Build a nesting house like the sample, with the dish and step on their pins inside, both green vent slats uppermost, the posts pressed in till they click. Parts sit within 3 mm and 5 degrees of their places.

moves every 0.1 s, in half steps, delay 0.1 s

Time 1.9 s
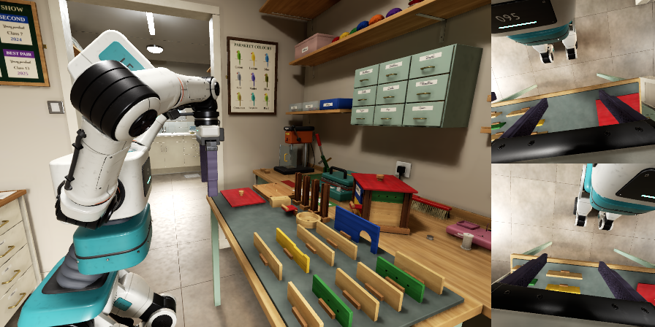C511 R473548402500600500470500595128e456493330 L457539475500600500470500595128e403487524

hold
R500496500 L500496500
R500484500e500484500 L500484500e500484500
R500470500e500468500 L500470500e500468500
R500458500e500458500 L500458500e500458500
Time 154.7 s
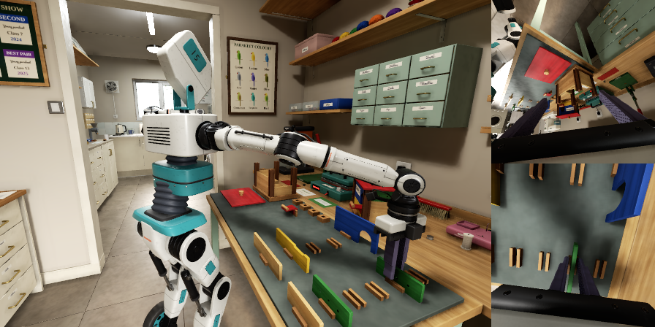C511 R601606385500600500594500533022e533521412 L469537605566568469542500591128e352492606

hold
R500500500500500500478
hold
hold
hold
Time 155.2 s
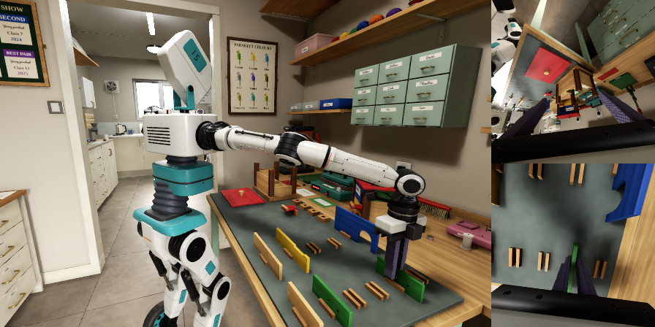C511 R601606385500600500594500533008e533521412 L469537605566568469542500591128e352492606

hold
hold
R500498500
R500482500
R499464503
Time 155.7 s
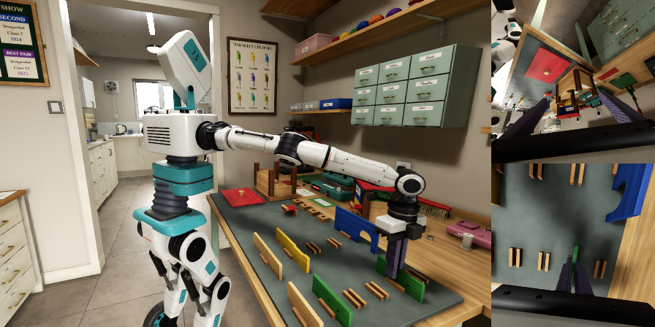C511 R601606385500600500594500533008e533521412 L469537605566568469542500591128e352492606

R495454512500502500500
R492452526500506500500
R483456554500512500500
R476464581500516500500
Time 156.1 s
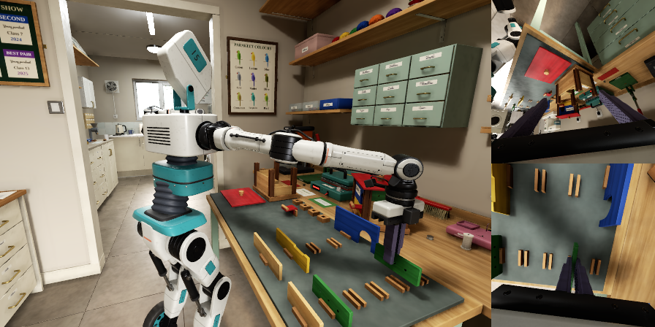C511 R600596389500600500595500530008e528519407 L469537605566568469542500591128e352492606

R469468602500520500500
R465470618501524502500e472502480
R462470625504528502500e484506489
R463468626504528502500e496504498
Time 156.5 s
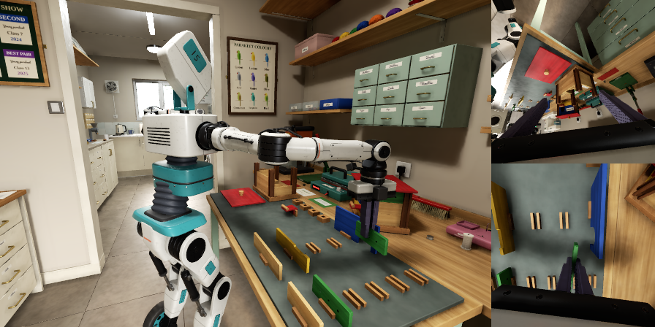C511 R593589412501600499599499514008e519518399 L469538605566568469542500591128e352492606

R461468627504526502500
R461470627502526503500
R461472627502526503500
R462470629503526501500
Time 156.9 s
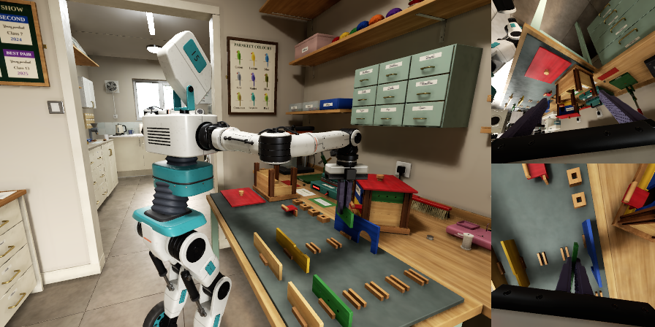C511 R585581438501600499600499494008e520518400 L469537605566568469542500591128e352492606

R461470627503526501500e541500534
R462468625501526502500e549502543
R464468624501526502500
R464468624501526502500
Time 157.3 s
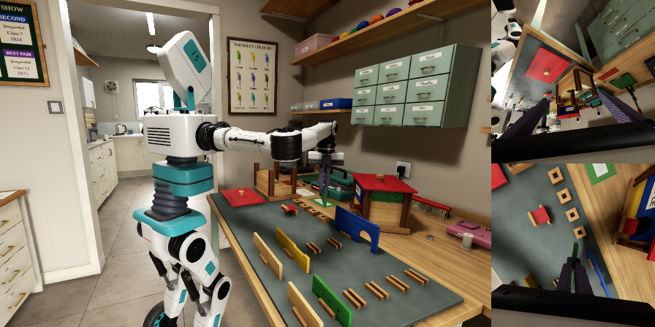C511 R577574466501600499597499474008e528518407 L469537605566568469542500591128e352493606

R462470625501526502500
R462470625503528501500
R464468624503528501500
R464468624501526502500
